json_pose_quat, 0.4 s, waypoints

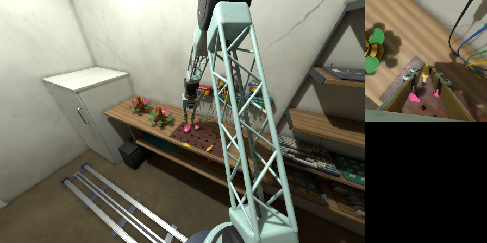R 847 -162 68, 16 -6 -99, -29 -96 1, 36. Base. Head -20 37. Camera 62 181 682, 75 -27 -60, -34 -94 0
{"arm": {"position": [0.847, -0.162, 0.068], "rotation": [0.017, 0.986, -0.144, 0.085], "gripper": 0.036}, "base": [0.000, 0.000, 0.000], "head": [-0.344, 0.640]}

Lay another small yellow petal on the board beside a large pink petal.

{"arm": {"position": [0.833, -0.158, 0.067], "rotation": [0.012, 0.990, -0.144, 0.006]}}
